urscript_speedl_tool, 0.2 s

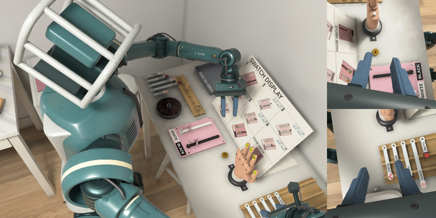R 338 958 368, -19 84 50, 93 0 36, 44. L 247 922 725, 5 83 -55, -100 2 -6, 31. Base. Camera 1930, 0 78 63, 100 0 0

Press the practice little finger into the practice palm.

speedl(in_tool([0.000, 0.000, 0.000, 0.00, 0.00, 0.00]), a=5) # right
rq_move(154) # right
speedl(in_tool([-0.217, 0.072, -0.054, -0.04, 0.00, 0.06]), a=5) # left
rq_move(183) # left
set_base([0.000, 0.000, 0.00])
